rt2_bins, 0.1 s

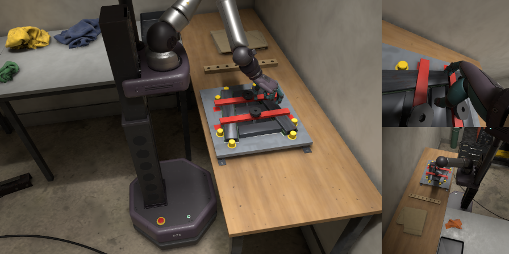R 472 -85 946, 0 0 -100, 90 -43 0, 75, tips 16 2 124, 24 93 125, 7 93 125, -10 40 66, -22 39 60. Base. Camera 49 -1069 1804, 6 71 -70, 99 -14 -6

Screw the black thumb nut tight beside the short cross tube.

0 115 136 128 128 128 128 53 128 128 128 128 128 128 128 128 128 128 128 128 128 128 128 128 128 128
